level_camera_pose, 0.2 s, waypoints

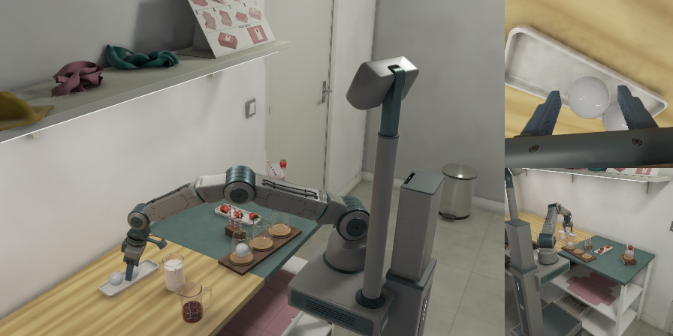R -435 979 1308, -26 97 2, -8 0 -100, 66. Base. Camera 1015, -1 42 91, 100 2 0
R391745577474597502492500400066 B500500500

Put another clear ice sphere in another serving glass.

R391745577474597502493500400040
